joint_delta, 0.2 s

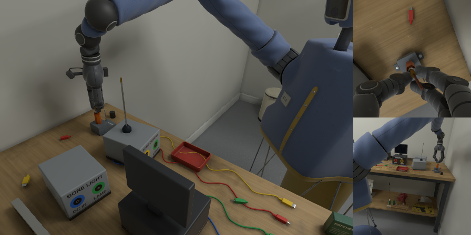R joints 129 10 -132 77 -68 39 -136, 911 -91 121, 6 -7 -100, 28 -96 8, 0, tips 0 -11 176, 15 13 179, -15 7 176. Torso joints 467. Base. Camera 715 666 552, -13 -83 -55, -99 13 3

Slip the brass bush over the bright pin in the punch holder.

R504499499497496505496500t500502499i500495498m500502501 B500500500
